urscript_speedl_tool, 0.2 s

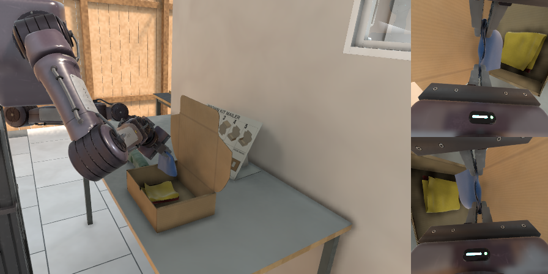R -123 451 1030, 39 65 65, 59 -72 37, 10. L -167 451 1100, 69 69 24, -59 72 -37, 4. Base. Camera 1461, 2 34 94, 100 -6 0

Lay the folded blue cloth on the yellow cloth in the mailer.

speedl(in_tool([-0.043, 0.018, 0.115, 0.00, 0.00, 0.00]), a=5) # right
rq_move(244) # right
speedl(in_tool([-0.017, -0.020, 0.117, 0.00, 0.00, 0.00]), a=5) # left
rq_move(255) # left
set_base([0.000, 0.000, 0.00])
